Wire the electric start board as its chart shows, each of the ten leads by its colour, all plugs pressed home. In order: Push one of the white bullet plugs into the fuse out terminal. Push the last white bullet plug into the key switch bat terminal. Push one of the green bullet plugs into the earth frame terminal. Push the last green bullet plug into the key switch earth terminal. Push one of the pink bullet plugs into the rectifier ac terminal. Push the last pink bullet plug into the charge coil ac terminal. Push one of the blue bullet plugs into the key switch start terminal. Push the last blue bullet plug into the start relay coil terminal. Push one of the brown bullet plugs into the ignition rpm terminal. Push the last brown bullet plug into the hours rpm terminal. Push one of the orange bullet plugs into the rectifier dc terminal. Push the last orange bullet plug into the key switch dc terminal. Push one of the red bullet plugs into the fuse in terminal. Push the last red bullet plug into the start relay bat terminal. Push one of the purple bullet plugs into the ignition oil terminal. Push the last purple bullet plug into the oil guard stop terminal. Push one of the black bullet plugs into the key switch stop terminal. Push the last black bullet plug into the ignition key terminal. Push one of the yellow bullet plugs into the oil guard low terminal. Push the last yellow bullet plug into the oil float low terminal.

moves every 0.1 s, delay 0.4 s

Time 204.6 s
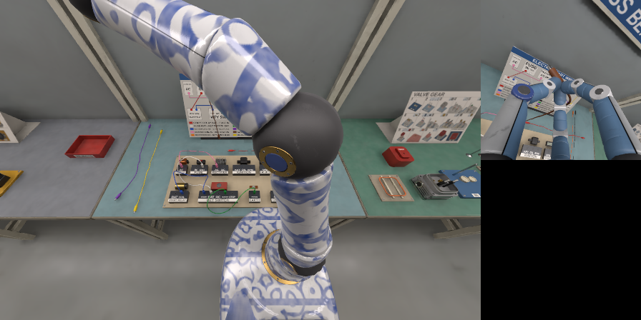C555 R454530386507537593600491495000t500492647i503506643m491503645e513530283 E500555

hold
hold
hold
hold
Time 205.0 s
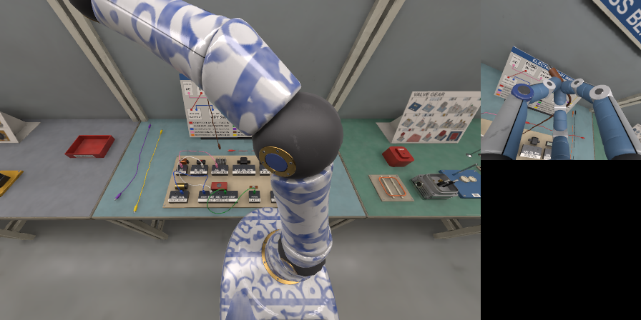C555 R454530386507537593600491495000t500492647i503506643m491503645e513530283 E500555

hold
hold
hold
hold
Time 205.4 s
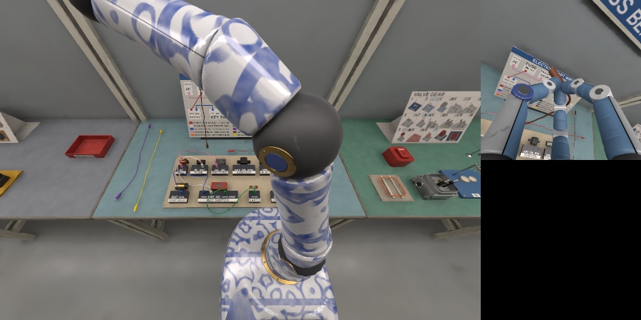C555 R454530386507537593600491495000t500492647i503506643m491503645e513530283 E500555

hold
R503500501
R507500502
R514501504500501500500
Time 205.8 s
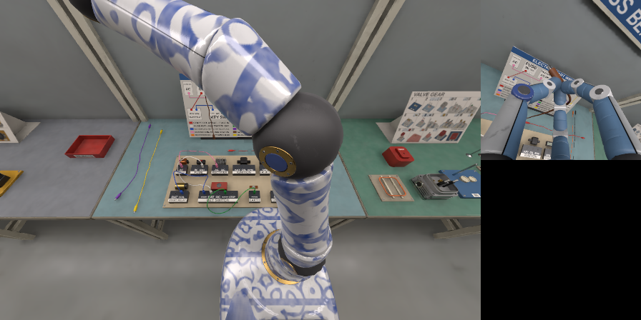C555 R454530386507537593600491495000t500492647i503506643m491503645e513530283 E500555

R520501506499502500500
R524502509499502500500
R526502510499503501500
R531502511499503501500
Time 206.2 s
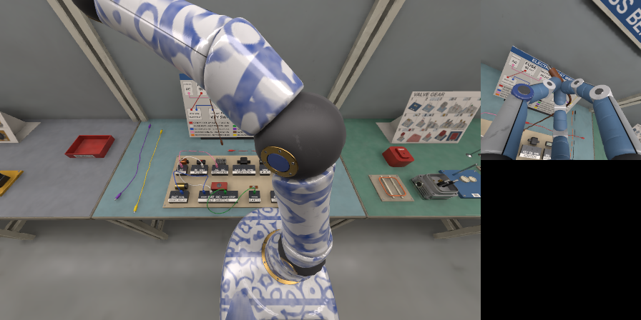C555 R457530386508537593599491495000t500492647i503506643m491503645e515529282 E500555

R535502512498504500500
R544502513498505500500
R551503514498505500500
R557503516498506501500
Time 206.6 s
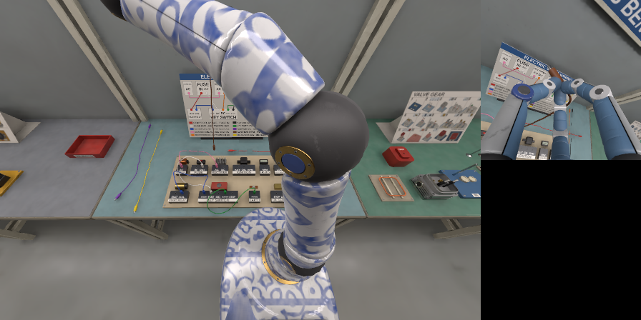C555 R466531390511538592599492492000t500492647i503506643m491503645e520528280 E500555

R560503518498507501500
R562504518498508500500
R565504515499508500500
R567504512499508500500
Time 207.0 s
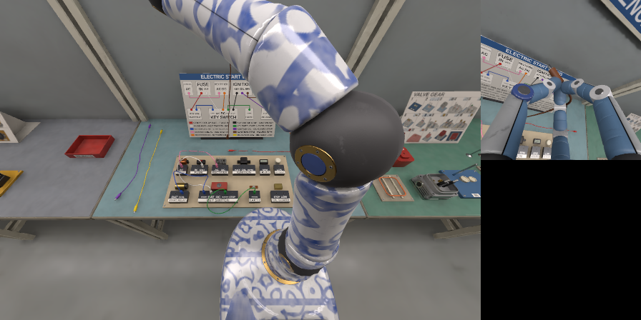C555 R486532396517541590599492485000t500492647i503507643m491503645e526526278 E500555

R570503510499509500500
R571504508499509500500
R571504506499509500500
R571503504500510500500
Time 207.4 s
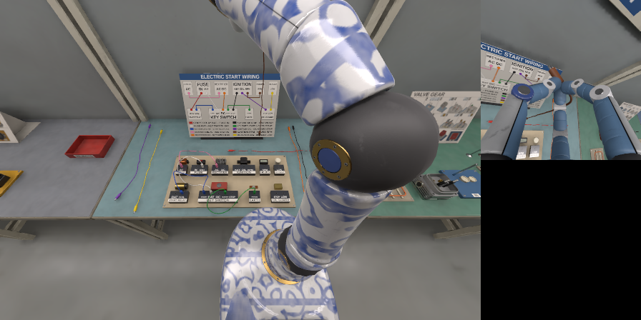C555 R517534404528543586596492473001t500492647i503507643m491503645e530525277 E500555

R571503502500510500500
R571504499500510499500
R571504496501511499500
R569506494502511499500
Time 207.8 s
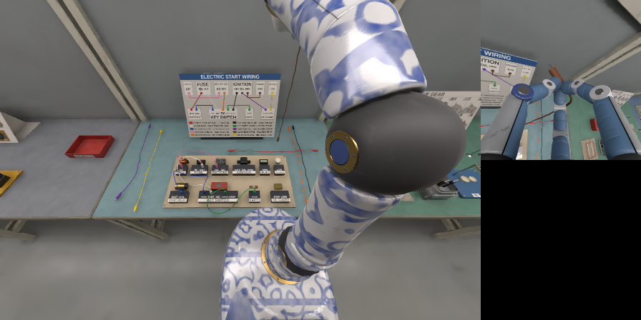C555 R548536407539544581591492460001t500492647i503507643m491503645e533525277 E500555

R566510493501510498500
R560516490500509497500
R553523488498507497500
R540527486495503496500
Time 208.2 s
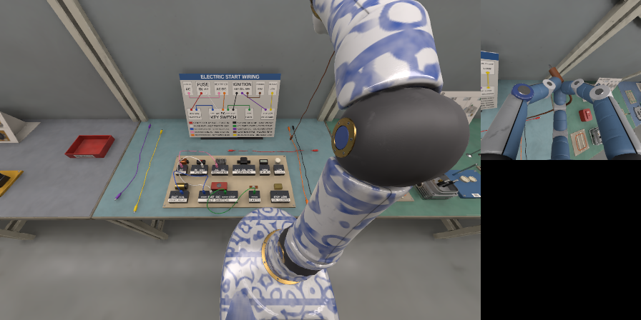C555 R575538406549543575585492449001t500492647i503507643m491503645e536526280 E500555

R530530485492501495500
R522532486491500495500
R517534488491498495500
R510540488490496495500
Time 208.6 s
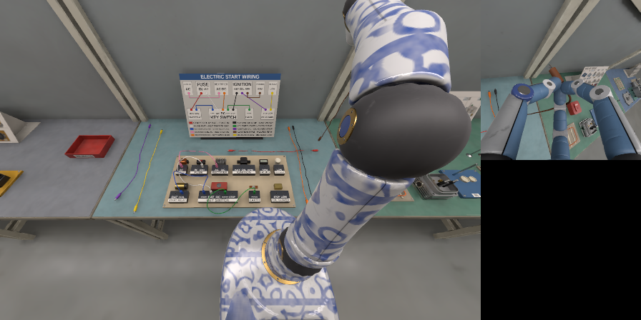C555 R600546402559542569579488440001t500492647i503507643m491503645e539526281 E500555

R502546486488494494500
R488550486485491493500
R477551486482488493500
R469549487481487494500
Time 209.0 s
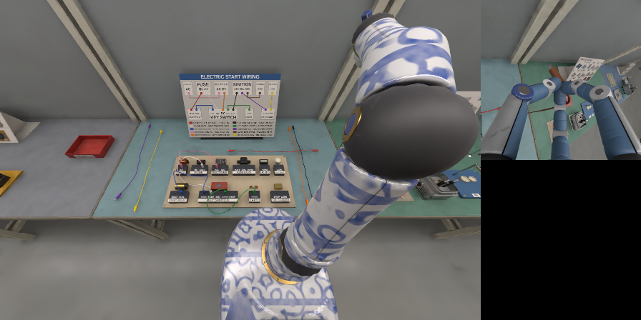C555 R609563395561547564579472445001t500492647i503507643m491503645e539526280 E500555

R465548488481486494500
R461547489482486494500
R457545490483485495500
R455541489484485495500
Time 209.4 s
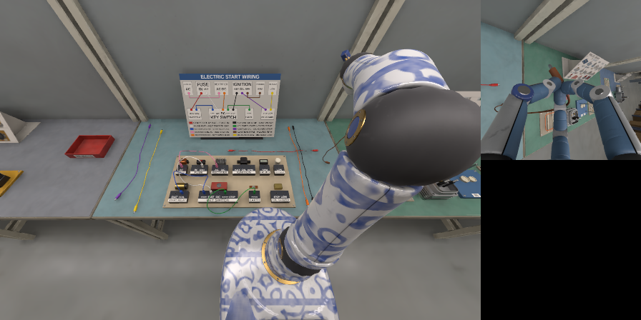C555 R603582390557554562582455464001t500492647i503507643m491503645e539526278 E500555

R453540489484485496500
R452539489485485496500
R450538488486485496500
R449536487487485496500
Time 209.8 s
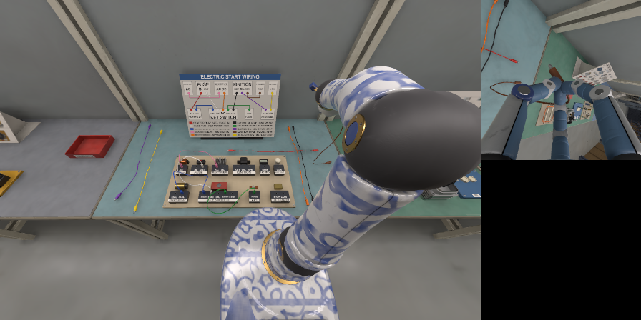C555 R585602385550564558581442495001t500492647i503507643m491503645e537525277 E500555

R447535487488485497500
R447534487488485497500
R446534486489485497500
R447534487490486498500
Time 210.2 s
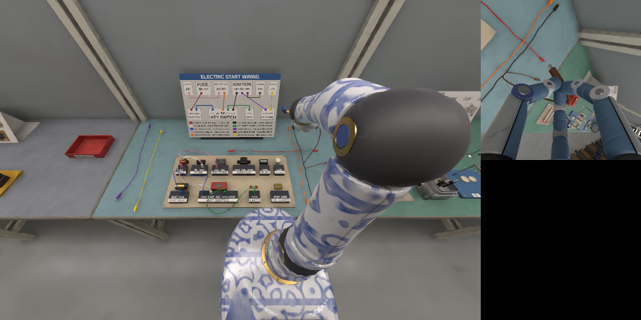C555 R564618380543572554574438525001t500492647i503507643m491503645e534526280 E500555

R448534487491487499500
R452534488492488499500
R459532489493489499500
R466528491495491499500
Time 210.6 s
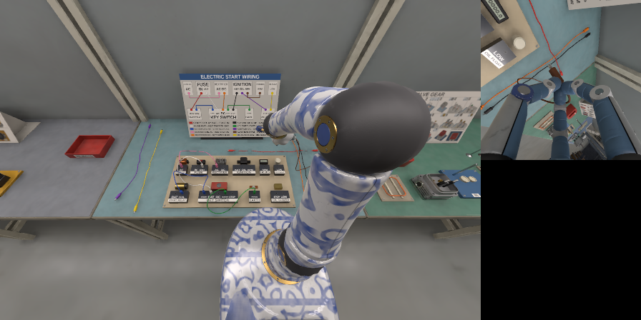C555 R541633374535579550562440550001t500492647i503507643m491503645e529527285 E500555

R471524492496493499500
R473520493496494499500
R475517494496494500500
R480516495497495500500
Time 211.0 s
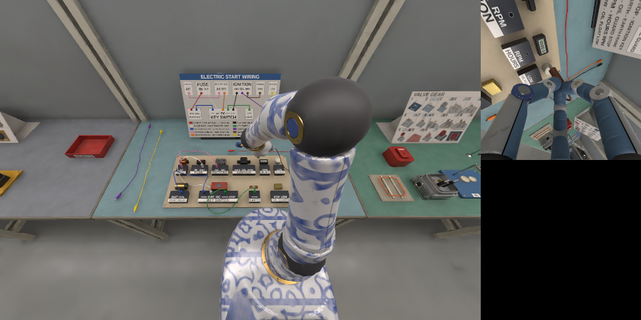C555 R520649368529583547550445567001t500492647i503507643m491503645e522531293 E500555

R486514497499497500500
R491511499499498500500
R497506500
hold
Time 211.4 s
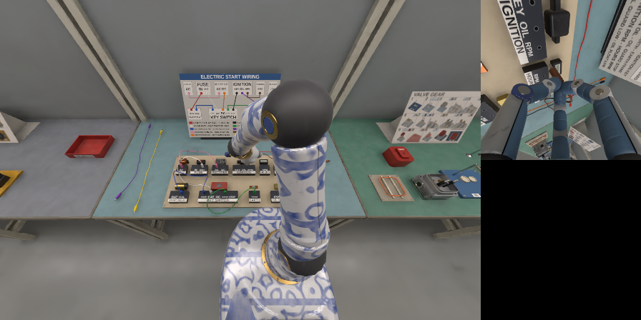C555 R510657365526585545544448573001t500492647i503507643m491503645e516535299 E500555

R500500499
R500500499
hold
hold
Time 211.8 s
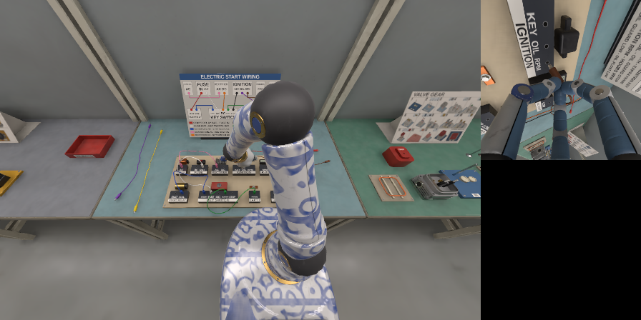C555 R508660365526586544542449575001t500492647i503507643m491503645e513536301 E500555

R502504500503500499500
R503509499506500497500
R503512498507500496500
R503512499507499496500
